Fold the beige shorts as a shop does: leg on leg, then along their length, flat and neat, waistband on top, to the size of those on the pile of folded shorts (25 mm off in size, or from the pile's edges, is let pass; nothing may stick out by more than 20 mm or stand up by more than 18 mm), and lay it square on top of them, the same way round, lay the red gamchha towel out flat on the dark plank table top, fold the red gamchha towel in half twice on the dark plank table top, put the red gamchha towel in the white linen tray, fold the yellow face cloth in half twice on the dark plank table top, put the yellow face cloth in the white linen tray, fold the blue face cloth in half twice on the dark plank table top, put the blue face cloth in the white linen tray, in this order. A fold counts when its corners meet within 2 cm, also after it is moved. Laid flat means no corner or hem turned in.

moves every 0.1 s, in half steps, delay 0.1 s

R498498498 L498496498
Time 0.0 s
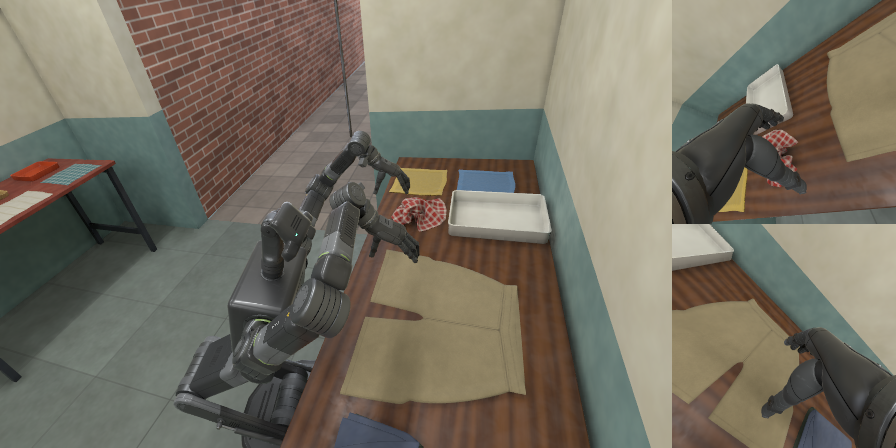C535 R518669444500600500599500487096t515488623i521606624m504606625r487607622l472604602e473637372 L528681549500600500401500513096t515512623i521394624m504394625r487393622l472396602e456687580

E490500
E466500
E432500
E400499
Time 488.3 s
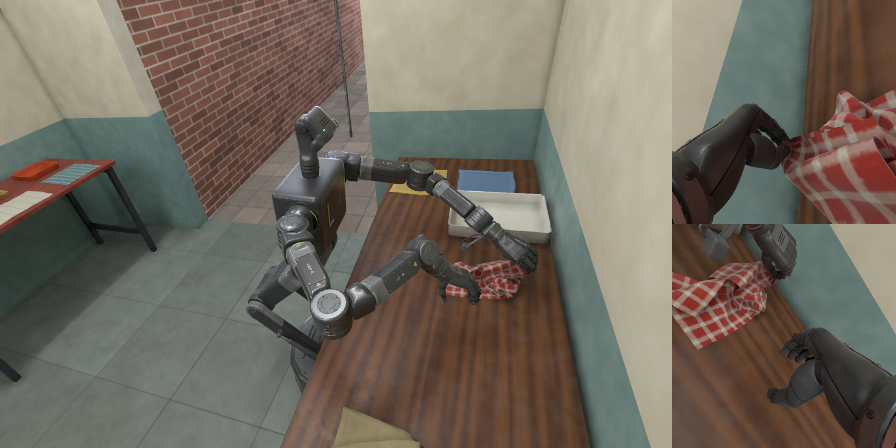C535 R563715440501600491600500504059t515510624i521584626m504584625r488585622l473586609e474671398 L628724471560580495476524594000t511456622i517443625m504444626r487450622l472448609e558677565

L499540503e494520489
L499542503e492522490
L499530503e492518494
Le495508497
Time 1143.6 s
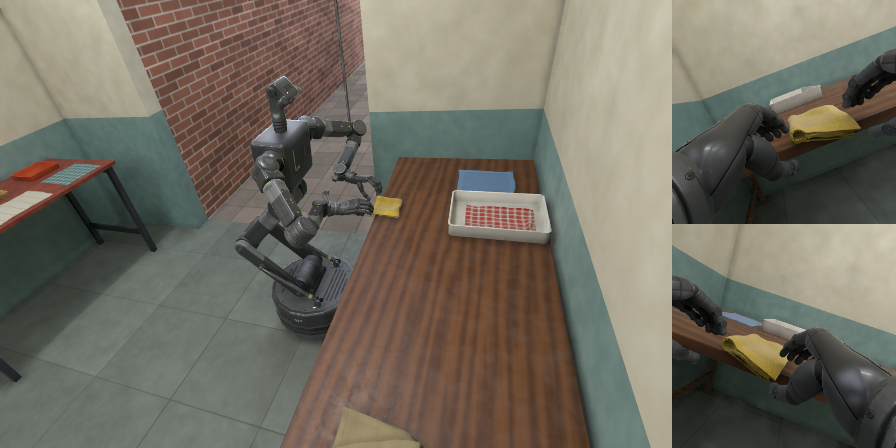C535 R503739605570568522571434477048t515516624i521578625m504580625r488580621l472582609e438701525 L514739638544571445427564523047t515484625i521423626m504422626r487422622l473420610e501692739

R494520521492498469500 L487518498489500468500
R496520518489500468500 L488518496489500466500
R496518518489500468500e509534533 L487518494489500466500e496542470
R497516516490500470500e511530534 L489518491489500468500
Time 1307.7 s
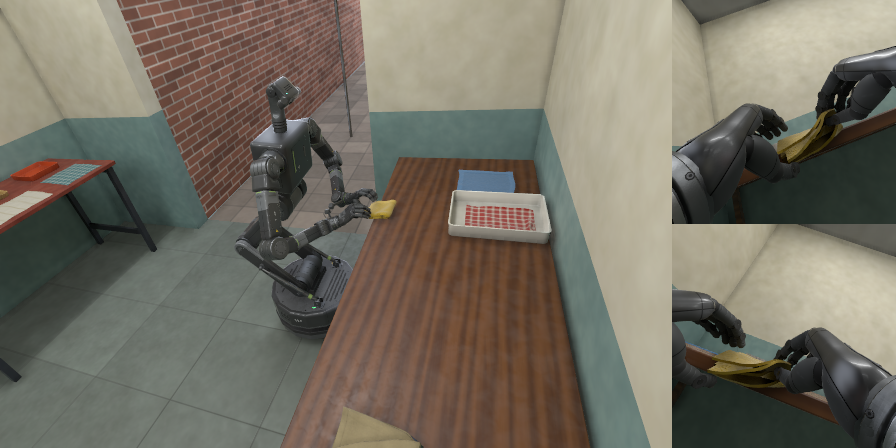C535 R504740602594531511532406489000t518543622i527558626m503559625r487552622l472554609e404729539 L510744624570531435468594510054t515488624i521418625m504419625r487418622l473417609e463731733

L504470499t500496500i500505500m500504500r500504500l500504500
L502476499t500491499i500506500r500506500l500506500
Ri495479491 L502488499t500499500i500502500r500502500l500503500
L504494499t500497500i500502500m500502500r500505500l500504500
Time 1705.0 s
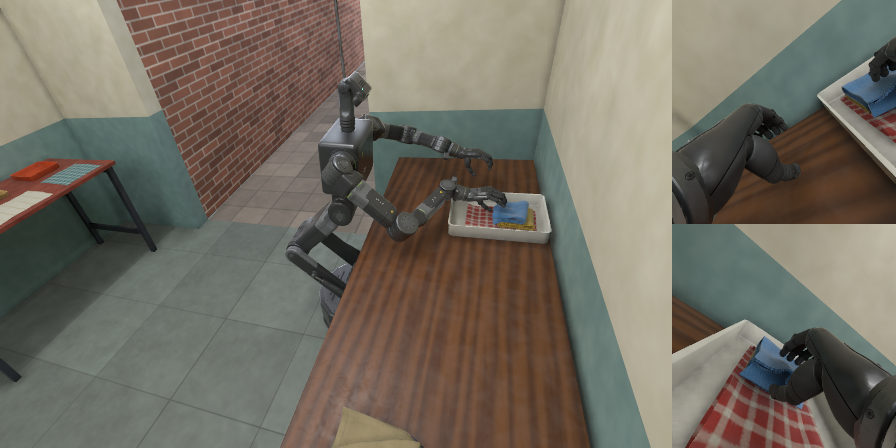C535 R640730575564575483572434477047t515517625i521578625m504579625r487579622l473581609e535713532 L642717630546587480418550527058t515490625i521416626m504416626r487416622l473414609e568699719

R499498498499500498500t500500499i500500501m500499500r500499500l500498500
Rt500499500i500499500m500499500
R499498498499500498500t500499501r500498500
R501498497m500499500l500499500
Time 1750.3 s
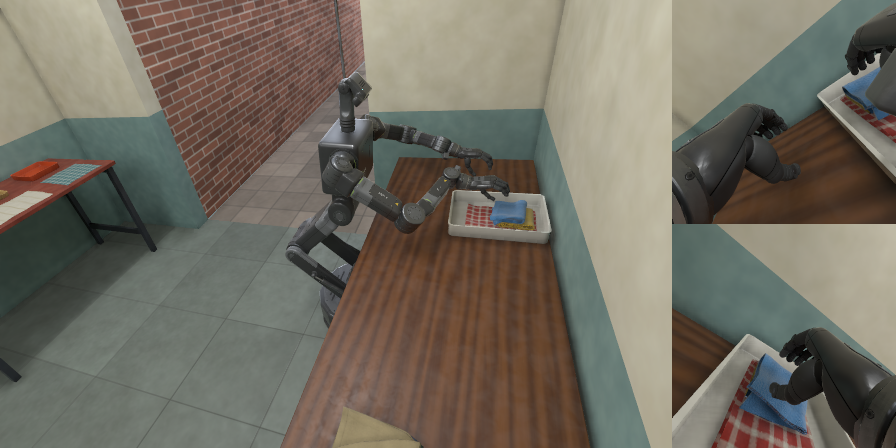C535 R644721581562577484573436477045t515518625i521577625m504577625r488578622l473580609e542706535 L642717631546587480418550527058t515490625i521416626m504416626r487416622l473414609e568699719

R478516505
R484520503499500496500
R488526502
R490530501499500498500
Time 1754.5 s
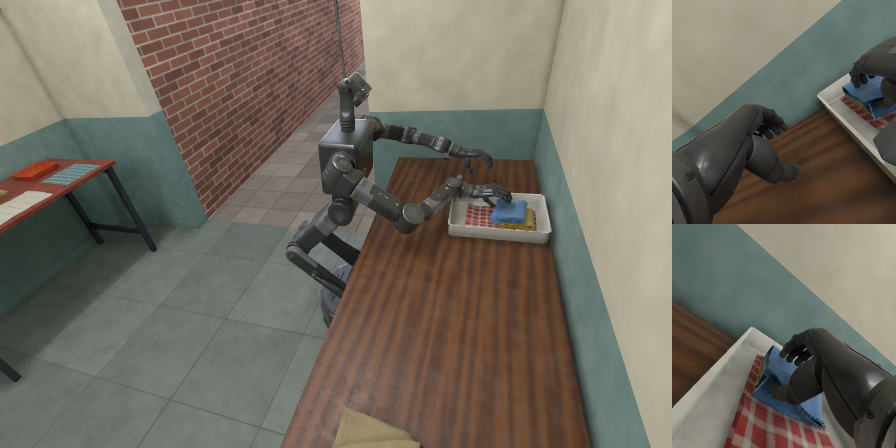C535 R648730580565574482570433477045t515517625i521577625m504577625r488577622l473580609e542708538 L642717630546587480418550527058t515490625i521416626m504416626r487416622l473414609e568699719

R489500499502498499500
R490500501
R490502501501500502500
R492502501
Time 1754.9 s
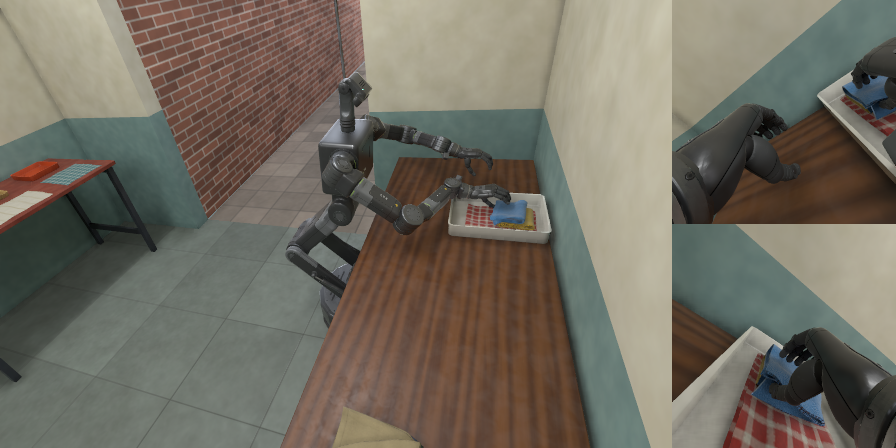C535 R647730580565574483570433477045t515517625i521577625m504577625r488577622l473580609e541709537 L642717631546587480418550527058t515490625i521416626m504416626r487416622l473414609e568699719

R492500501501500502500
R492500501
R490500501
R490500501501500502500
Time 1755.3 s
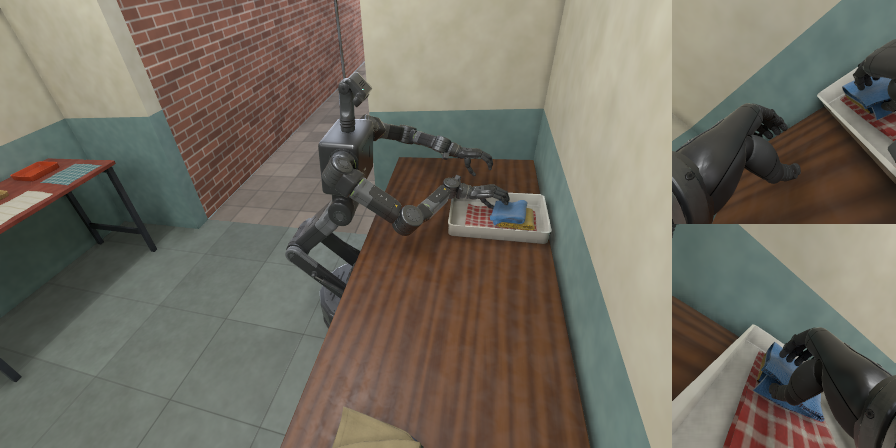C535 R645731580564575483571434477045t515517625i521577625m504577625r488577622l473580609e541709537 L642717631546587480418550527058t515490625i521416626m504416626r487416622l473414609e568699719

R490500501
R492498501
R490498501
R490498501
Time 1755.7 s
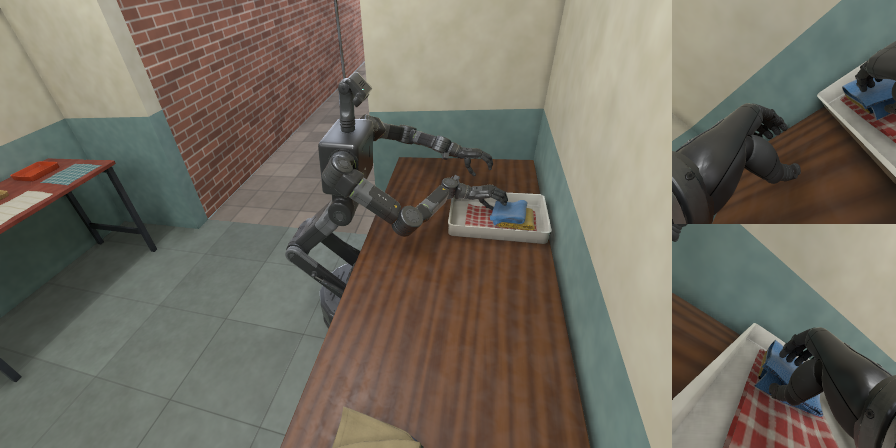C535 R644732581563576484572435477045t515517625i521577625m504577625r488577622l473580609e540710536 L642717631546587480418550527058t515490625i521416626m504416626r487416622l473414609e568699719

R490498501
R490498503
R490498503
R490498503
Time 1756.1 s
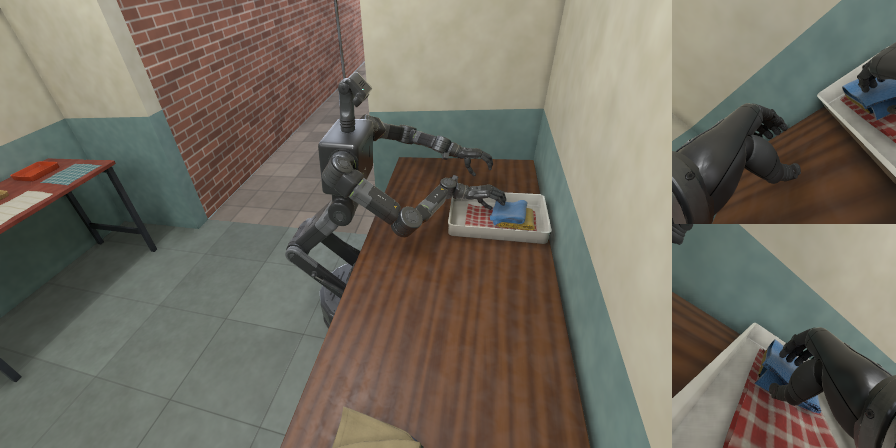C535 R642732581563576483572434477045t515517625i521577625m504577625r488577622l473580609e540711536 L642717630546587480418550527058t515490625i521416626m504416626r487416622l473414609e568699719

R490498501
R492498501
R492498501
hold
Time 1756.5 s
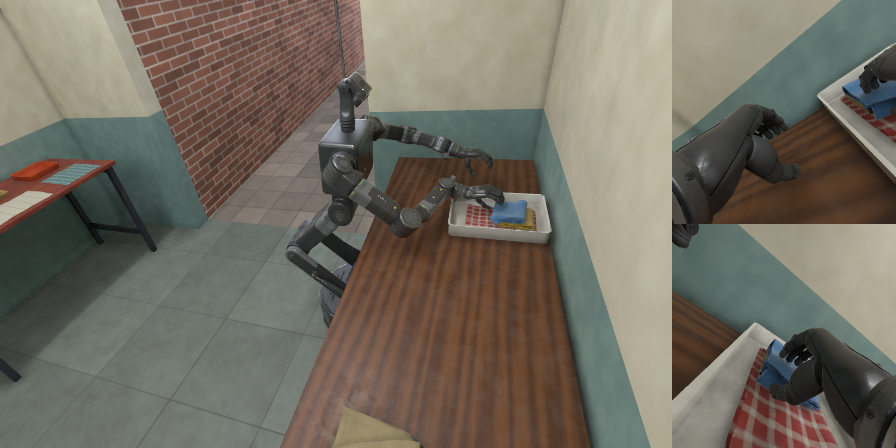C535 R641732582563576483572435477045t515517625i521577625m504577625r488577622l473580609e539711536 L642717631546587480418550527058t515490625i521416626m504416626r487416622l473414609e568699719

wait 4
Rt500499500m500501500
Rt500498500i500501500m500502500r500501500l500501500
R500498500501500502500
Rt500498500i500502500m500502500r500502500l500502500
R500496500501500502500m500501500
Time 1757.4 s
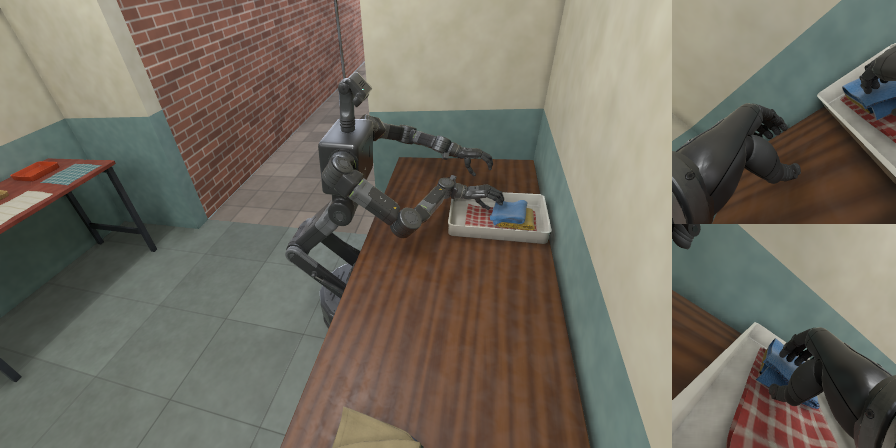C535 R641732582563576484572435477047t515516624i521577625m504578625r488578622l473580609e539711536 L642717630546587480418550527058t515490625i521416626m504416626r487416622l473414609e568699719

R498496501501500502500t500498500i500502500m500502500r500502500l500502500
R498498501m500501500
R499498503503500501500t500498500i500502500m500502500r500502500l500502500
R501498502503500503500m500501500l500501500
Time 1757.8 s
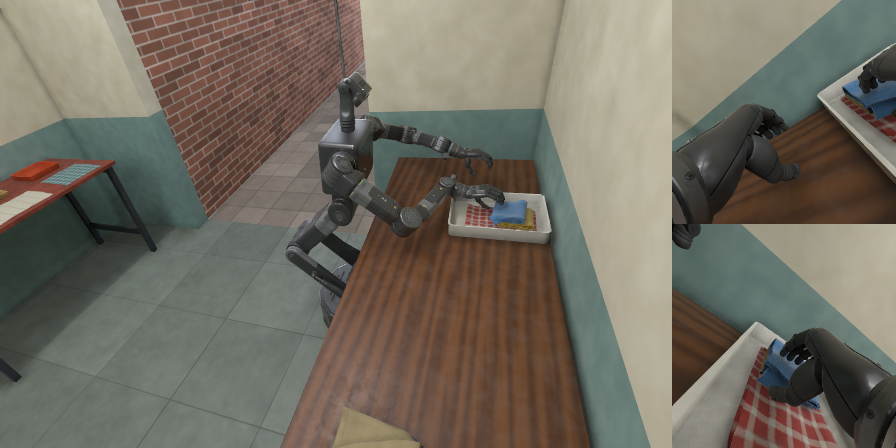C535 R641732582562577484573436477051t515514624i521579625m504580625r488580622l473582609e539711536 L642717630546587480418550527058t515490625i521416626m504416626r487416622l473414609e568699719

R501498502t500498500i500502500m500502500r500502500l500502500
R500498500m500501500l500501500
R500498500501500502500t500498500i500502500m500502500r500502500l500502500
R500498500l500501500
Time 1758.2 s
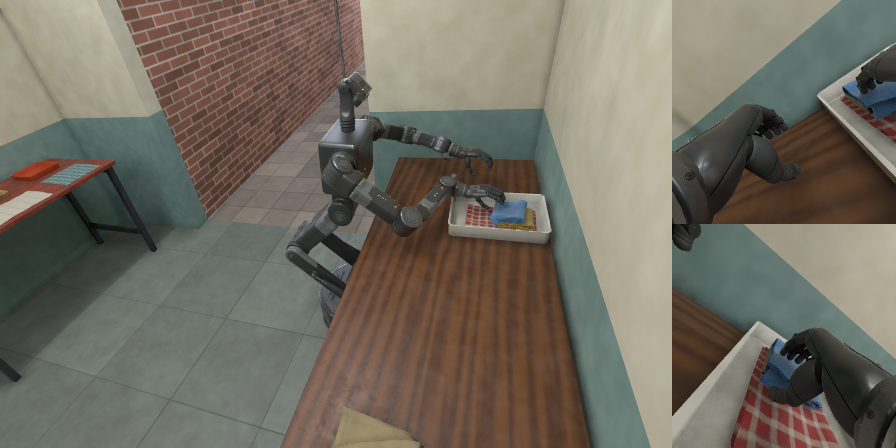C535 R641732583561578485574437476055t515512624i521581625m504582625r487582622l472585609e540711537 L642717631546587480418550527058t515490625i521416626m504416626r487416622l473414609e568699719

R502498499501500502500t500498500i500502500m500502500r500502500l500502500
R502500499501500502500
R503500501501500502500t500498500i500502500m500502500r500502500
R501498502501500502500
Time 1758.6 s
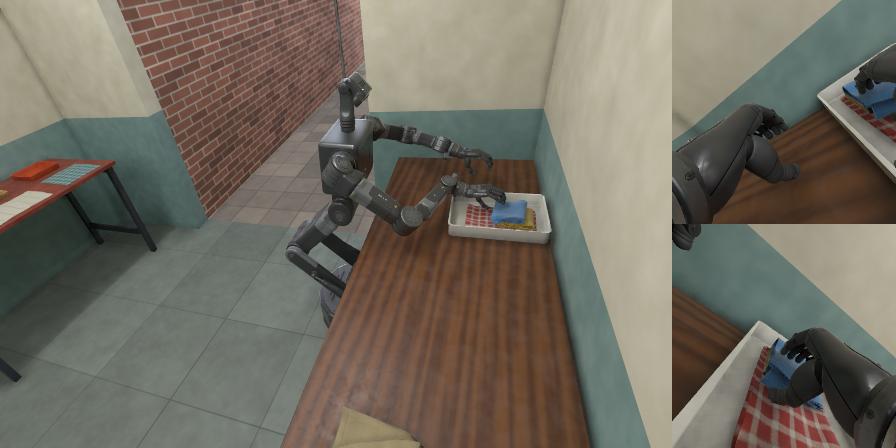C535 R642732583560579485575439476059t514510625i521584625m504584625r487584622l472587609e540710537 L642717630546587480418550527058t515490625i521416626m504416626r487416622l473414609e568699719

R501498502501500502500t501498500i500502500m500502500r500502500l500501500
R503498501501502502500
R504500501501500504500t500498500i500502500m500502500r500502500l500502500
R504498501
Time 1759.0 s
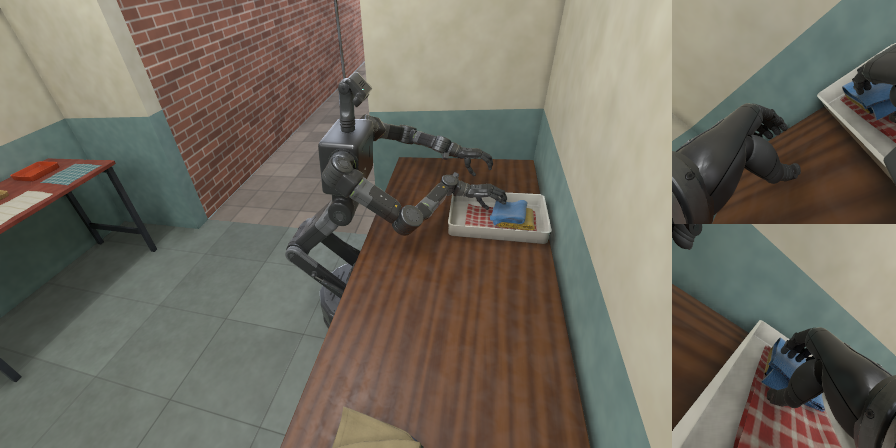C535 R643733584558580485576440475063t515508625i521586625m504586625r487586622l472588609e541710538 L642717630546587480418550527058t515490625i521416626m504416626r487416622l473414609e568699719

R506498500501500502500t500498500i500502500r500502500l501501500
R507498502501500502500i500501500m500501500
R507500502i500501500m500501500l500501500
R506500500501500502500t500499500m500501500
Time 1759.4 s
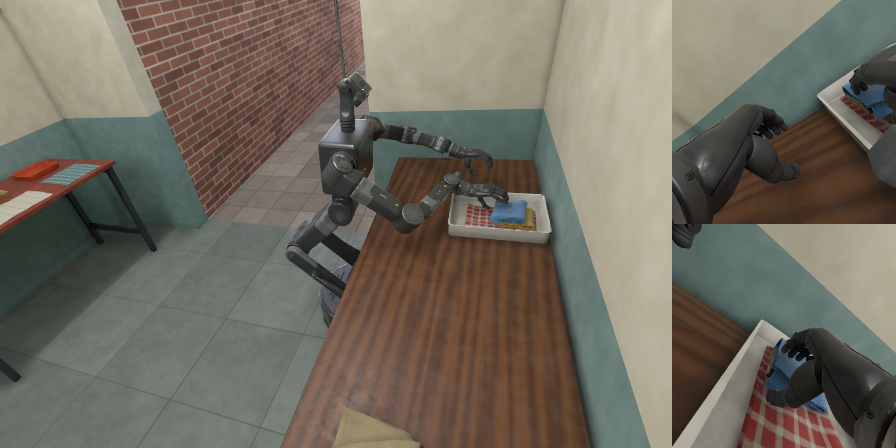C535 R644733584557581486577442475066t515506625i521587625m504587625r487588622l473590609e542709540 L642717630546587480418550527058t515490625i521416626m504416626r487416622l473414609e568699719

hold
R502498499
hold
hold
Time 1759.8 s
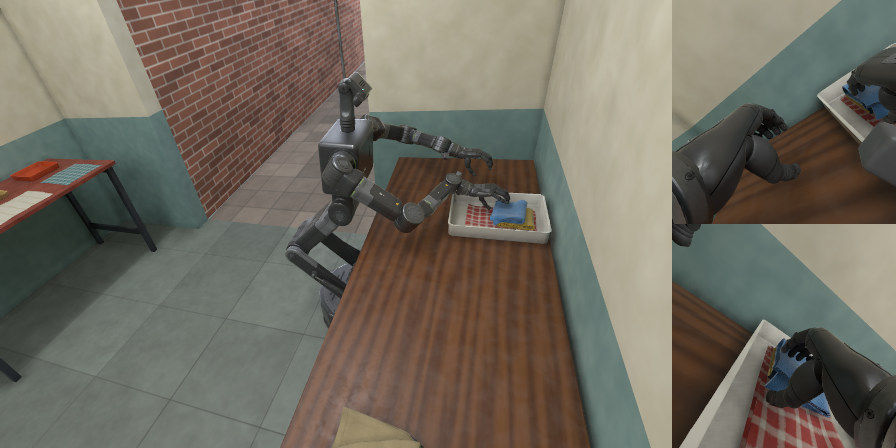C535 R645733584556582486578442475067t515506625i521588625m504588625r487588622l472590609e543709540 L642717631546587480418550527058t515490625i521416626m504416626r487416622l473414609e568699719

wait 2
R499498498
R501498497e504492499
R503496497
R503496497
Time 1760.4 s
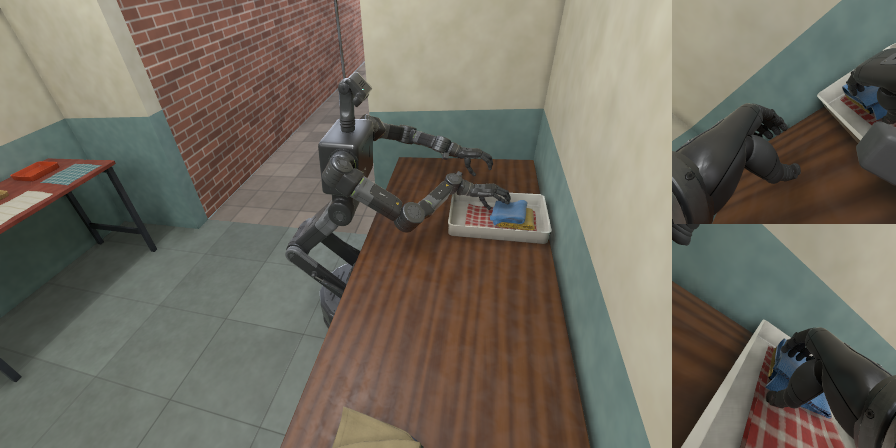C535 R646733584556582486578442475068t515506625i521588625m504588625r487588622l472590609e543709541 L642717631546587480418550527058t515490625i521416626m504416626r487416622l473414609e568699719

R503498497
R503498497
R503496497
R503496497
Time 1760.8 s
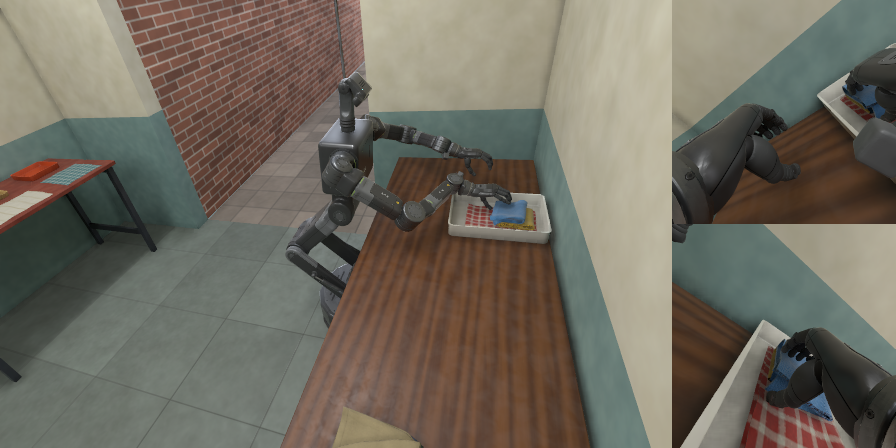C535 R647733584556582486578443475068t515505625i521588625m504588625r487588622l472590609e543708541 L642717631546587480418550527058t515490625i521416626m504416626r487416622l473414609e568699719

R503496497
R503498497
R503498497
R503498497
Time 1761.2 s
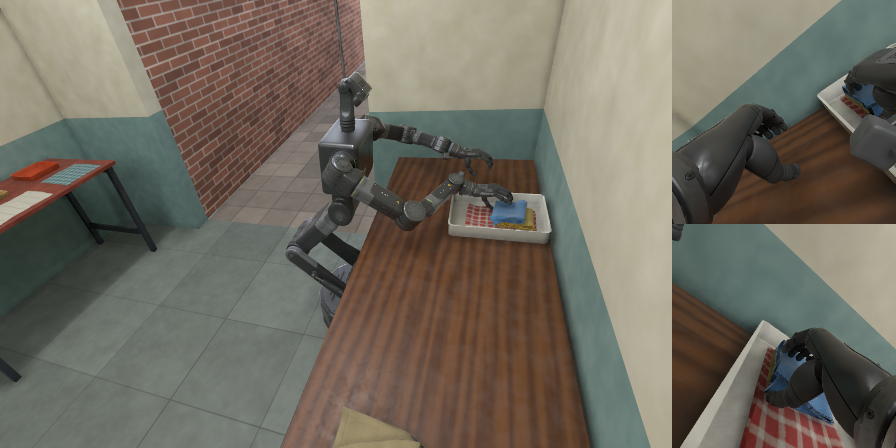C535 R648733583556582486578443475068t515505625i521588625m504588625r487588622l472590609e544707541 L642717630546587480418550527058t515490625i521416626m504416626r487416622l473414609e568699719

R503496497
R503496497
R501498497
hold
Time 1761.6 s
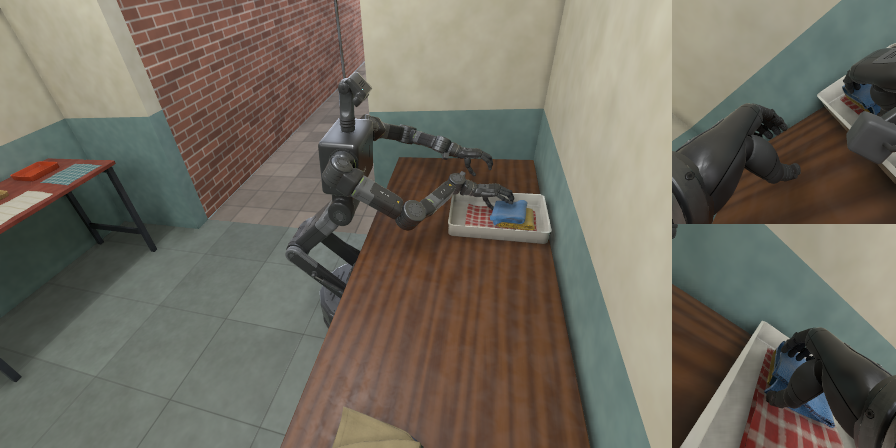C535 R649733583556582486578442475068t515505625i521588625m504588625r487588622l472590609e544707541 L642717630546587480418550527058t515490625i521416626m504416626r487416622l473414609e568699719

hold
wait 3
R492496501
R484496503
R477496505
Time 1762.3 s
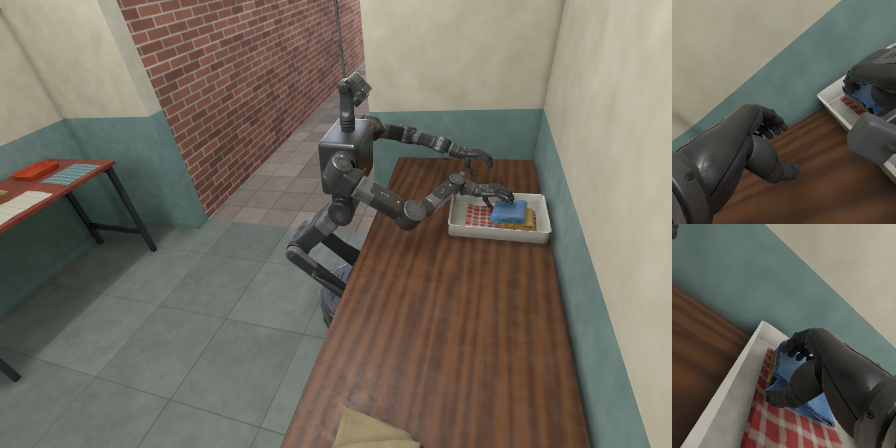C535 R648733583556582486578442475068t515505625i521588625m504588625r487588622l472590609e544707541 L642717630546587480418550527058t515490625i521416626m504416626r487416622l473414609e568699719

R473494507
R472490505
R475486502
R475480495
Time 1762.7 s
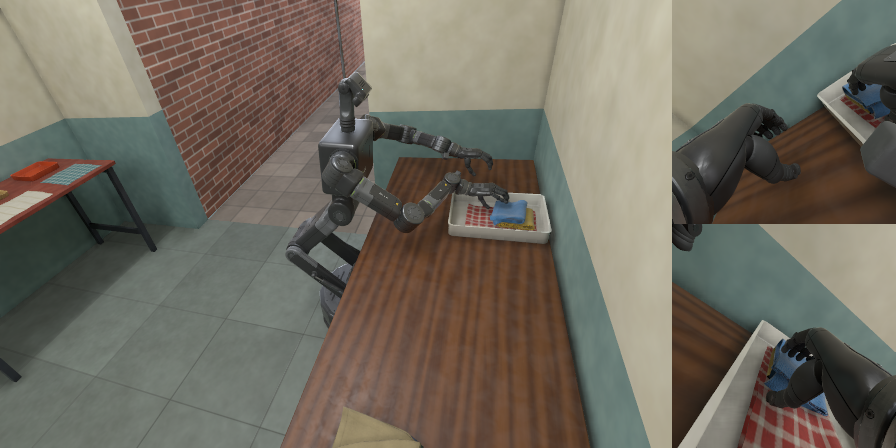C535 R644732584556582486578442475068t515505625i521588625m504588625r487588622l472590609e542709540 L642717631546587480418550527058t515490625i521416626m504416626r487416622l473414609e568699719

R478474490
R479472486e497490478
R482474485
R484478482
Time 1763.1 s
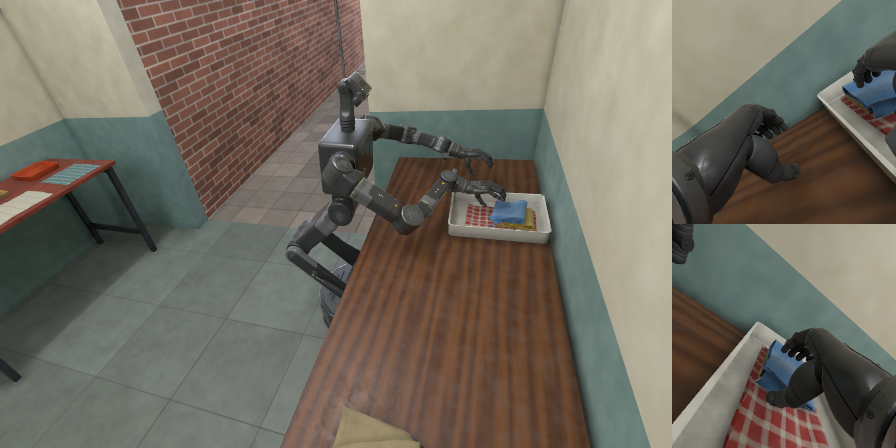C535 R640728583556582486578442475068t515505625i521588625m504588625r487588622l472590609e541708536 L642717631546587480418550527058t515490625i521416626m504416626r487416622l473414609e568699719

R486482481
R486482477
R486484475
R485486473
